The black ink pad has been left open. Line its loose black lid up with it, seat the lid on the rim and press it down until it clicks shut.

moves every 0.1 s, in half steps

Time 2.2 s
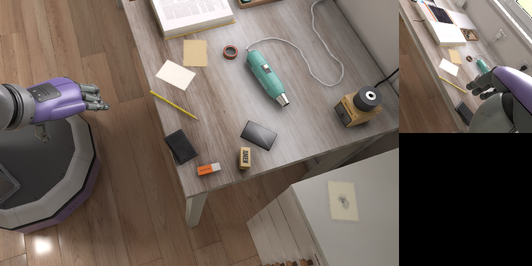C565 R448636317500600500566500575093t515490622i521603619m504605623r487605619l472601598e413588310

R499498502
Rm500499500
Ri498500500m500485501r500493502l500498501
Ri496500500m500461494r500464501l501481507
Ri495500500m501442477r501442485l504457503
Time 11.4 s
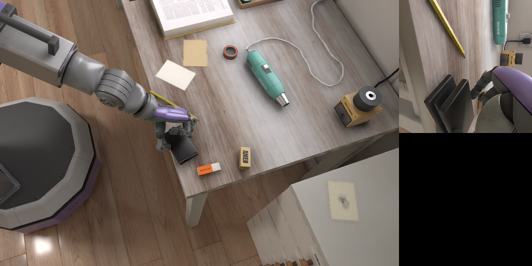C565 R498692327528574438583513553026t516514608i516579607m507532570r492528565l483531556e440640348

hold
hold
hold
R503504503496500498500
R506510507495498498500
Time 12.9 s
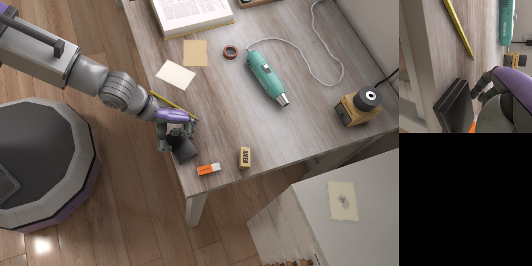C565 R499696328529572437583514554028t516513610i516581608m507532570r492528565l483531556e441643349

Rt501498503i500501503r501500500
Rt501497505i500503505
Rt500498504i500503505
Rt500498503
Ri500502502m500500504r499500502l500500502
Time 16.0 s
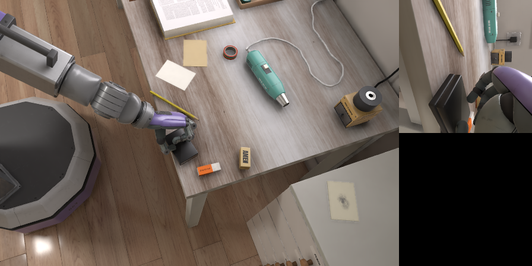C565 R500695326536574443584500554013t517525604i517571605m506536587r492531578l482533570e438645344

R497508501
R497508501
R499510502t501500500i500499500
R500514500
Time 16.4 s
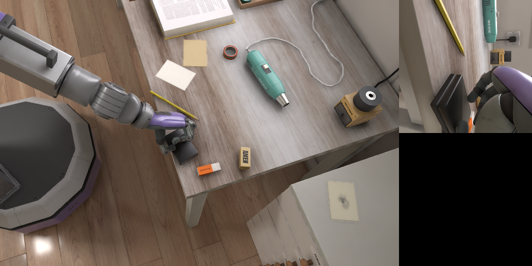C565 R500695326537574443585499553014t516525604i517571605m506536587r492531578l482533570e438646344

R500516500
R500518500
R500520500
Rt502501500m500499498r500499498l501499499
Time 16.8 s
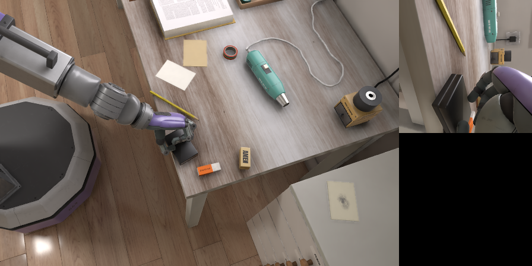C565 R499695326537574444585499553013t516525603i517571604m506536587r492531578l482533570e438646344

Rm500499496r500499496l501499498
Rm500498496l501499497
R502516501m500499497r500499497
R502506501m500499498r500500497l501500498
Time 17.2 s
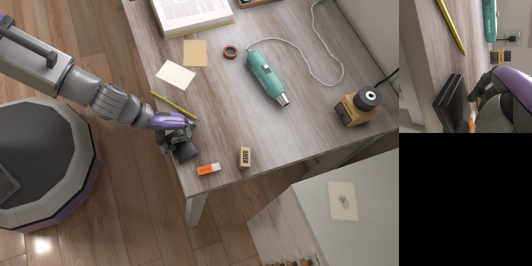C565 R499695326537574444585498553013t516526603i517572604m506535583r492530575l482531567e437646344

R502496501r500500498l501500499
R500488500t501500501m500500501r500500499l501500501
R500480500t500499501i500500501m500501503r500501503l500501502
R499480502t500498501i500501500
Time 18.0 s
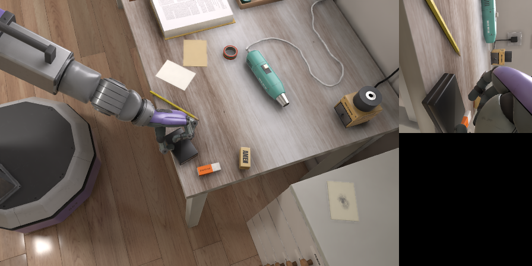C565 R499692326534574443584502554022t516519606i516577606m506536587r491531578l482533569e438642345

R497498503t499489509i499510510l500500501
R498496505t499491509i499507510
R497496507t500495507i500506507
R496496509i500503503
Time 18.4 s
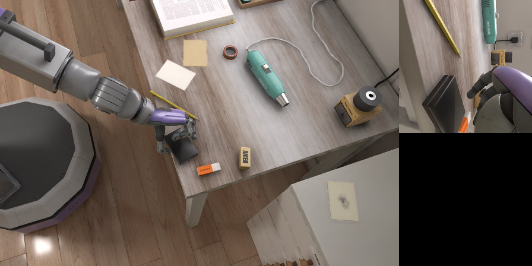C565 R499692327534574443584502554038t515509616i515587617m506536587r491532578l481533570e438642345

R494496508t500499502l501500501
hold
hold
hold
R500506500
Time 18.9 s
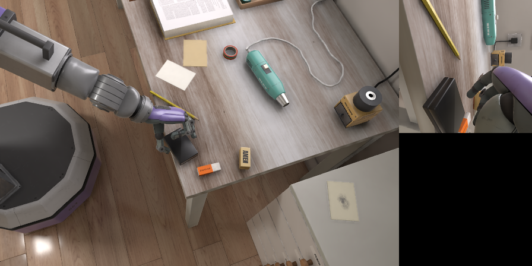C565 R498692328534574443584502554039t515508617i515588617m506536587r491532578l482532570e437642346

R500514500498498499500
R500522500
R499522502t500501497i500498498
R500518500t500505492i500495493
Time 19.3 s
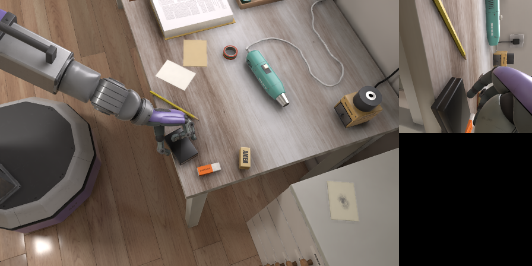C565 R499695328535574442584503554038t515508617i515587617m506536587r491532578l482532570e437645346

R502512496t501509490i501492488
R502506495t501510491i501490490
R502504495t500503499i500496499
R502504496t498500503i500496504m500499498r500499497l501500499
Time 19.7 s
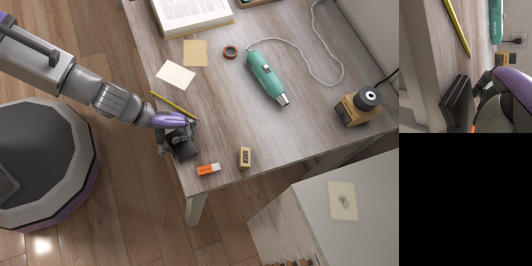C565 R499697327535574442584503554029t517516608i515584608m506536587r491532578l482532570e438647345

Rm500498496r500499496l501499496
Ri501495502m500498496
Rt501504499i501495499m500498496r500499496l501499496
R501500498t501504498i501495498m500498496r500499496l501499496
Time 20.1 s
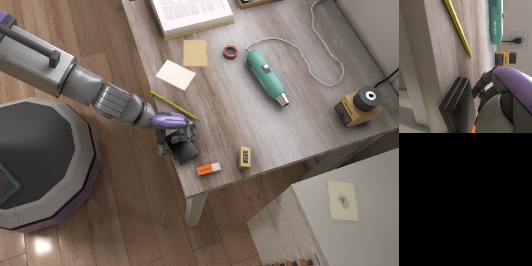C565 R499697327535574442584502554029t515514610i515582611m507533582r491530574l482531565e438647345

R501496498m500499496r500499496
R500492500m500499497r500499496l501500497
R500490500m500500497r500499496
hold
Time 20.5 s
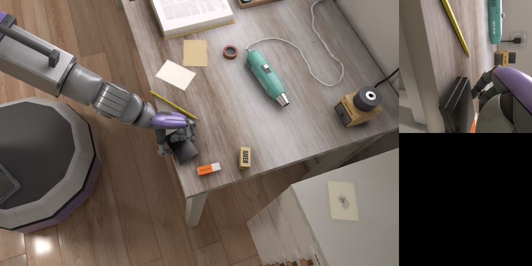C565 R499696326535574442584502554028t515514609i515582610m507533578r491529570l483531561e438646345

hold
R497498501m500500498r500500497
hold
hold
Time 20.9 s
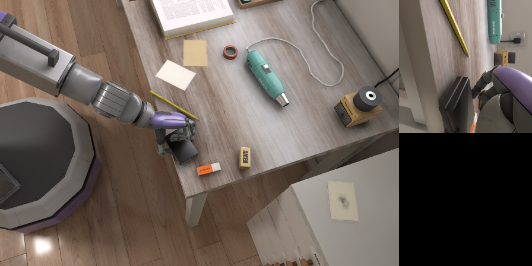C565 R499696326535574442584502554029t515514609i515582610m507533576r492529569l483531561e438646345

hold
R500502500
R500506500
R500508500
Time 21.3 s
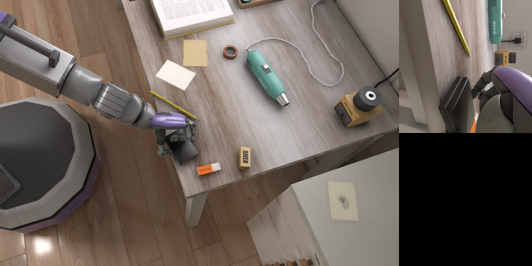C565 R499697326535574442584503554029t515514609i515582610m507533576r492529569l483531561e438646345

R499508502t500503500i500497500
Rt500501500i500499500r500500499
Rt500500501i500500501r500500501l501500500
Rt500499501i500501501r499500500l500500499
Rt500499502i500501502r500500499l499500500
Rt501499503i501501503r500500499l500500501
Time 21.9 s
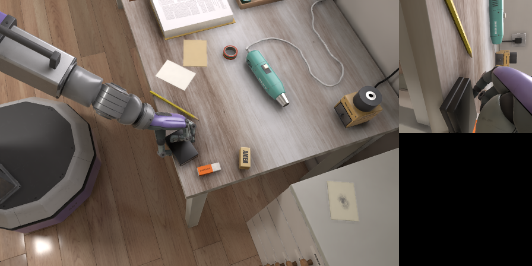C565 R499698327535574442584502554031t514512610i515583611m507533576r491529569l482531560e438647345

R500498500t501498505i501503505l500500501
Ri500502504
Rt500498502m500501503r500500503l500501502
Rt500499501i500501500m500502507r500500504l500501506
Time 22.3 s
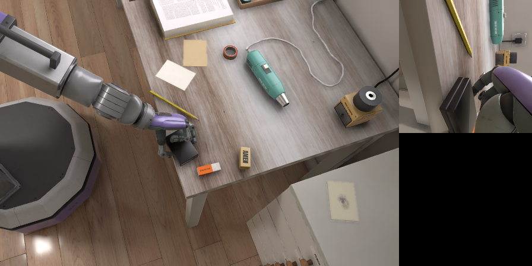C565 R499698326535574442584503554034t515510615i515586616m507533576r492529570l482531561e438647345

R499498502i500501500m500503508r500500505l500501505
R498496504t500499500m500502507r500501503l500501504
R497494503r500501503
R496492505m500501503l500501502
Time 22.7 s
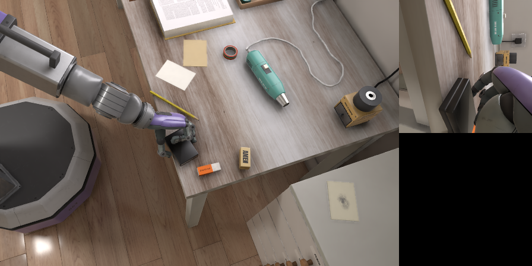C565 R499697327535574442584503554037t515509615i515587616m507535585r492530575l482532566e438647345

R496490505t500498502i500502502r500501502l500501502
R497480507t500496506i500505506r500501502l500500504
R498468505t501493506i500505505
R493450510t500491504i500507501
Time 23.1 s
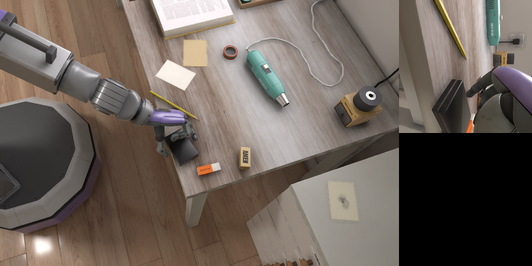C565 R499694328535574442584502554045t516504620i515592621m507536587r492531578l482532570e437644346

R489436515t502493502i500506499
R484420526
R481414533t499498500
R480416535
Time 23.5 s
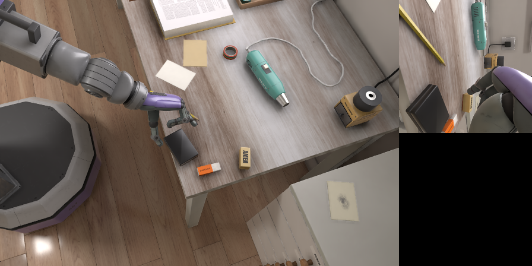C565 R496680332535574442584503554054t517497622i515597620m507536587r492531578l482532570e434632350

R480428530
R485444524
R489460519
R493478510
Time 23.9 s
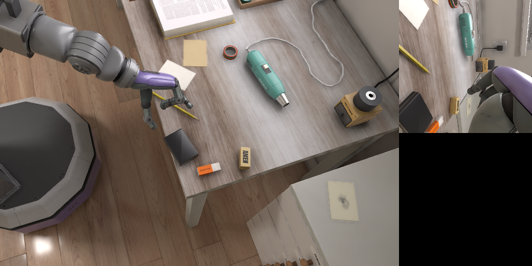C565 R493668337535574442584503554055t515497622i515597620m507536587r492531578l482532570e430622354

hold
R500498500
hold
hold
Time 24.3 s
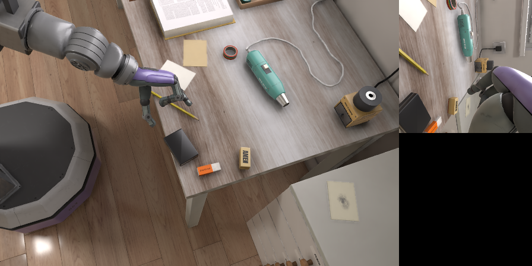C565 R493667337535574442584503554055t515497622i515597620m507536587r492531578l482532570e429621355

hold
hold
hold
hold
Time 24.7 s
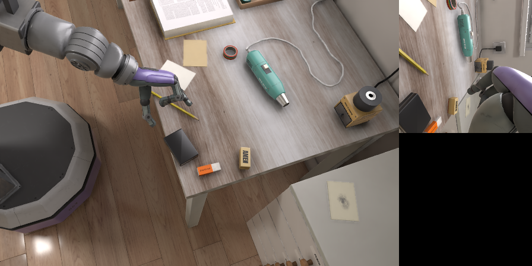C565 R493667337535574442584502554055t515497622i515597620m507536587r492531578l482532570e429621355

done
